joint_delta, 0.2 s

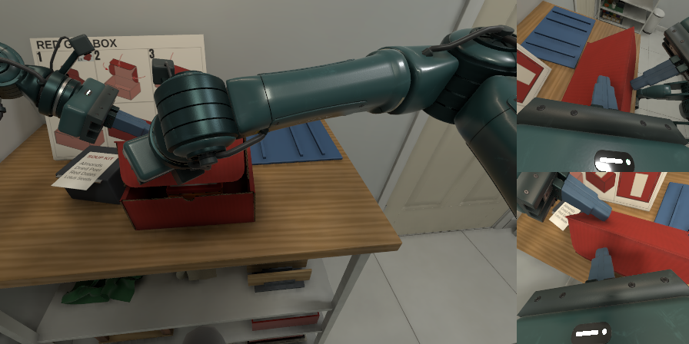R joints 102 17 -90 116 -124 75 77, 453 70 161, 64 34 -68, 48 -88 1, 0. L joints 70 39 -50 86 -68 78 -48, 524 94 175, 1 -82 -58, -100 -1 -1, 0. Torso joints 320. Base. Camera 113 -16 408, 75 -15 -64, -19 -98 0

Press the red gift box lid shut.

R481508476516432484528501 L485516500533495483519501 B500500500
